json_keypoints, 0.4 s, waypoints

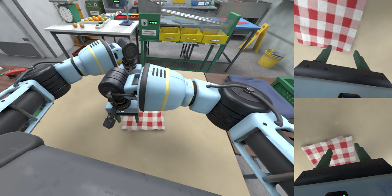R 391 144 50, 0 -3 -100, -20 98 -3, 70. L 615 192 49, 0 -2 -100, -17 98 -2, 70. Base. Camera 209 17 443, 63 14 -76, 22 -98 0
{"right": {"points": [391.6, 147.2, 169.9, 400.1, 99.5, 51.3, 382.6, 187.6, 48.7]}, "left": {"points": [615.4, 195.2, 169.2, 607.5, 236.6, 48.2, 623.2, 148.3, 50.3]}, "base": [0.0, 0.0, 0.000]}

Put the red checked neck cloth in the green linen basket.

{"right": {"points": [389.6, 155.2, 135.9, 398.6, 106.7, 17.6, 381.0, 194.7, 14.3]}, "left": {"points": [613.6, 204.1, 135.7, 605.7, 245.5, 14.7, 621.3, 157.2, 16.7]}, "base": [0.0, 0.1, 0.000]}
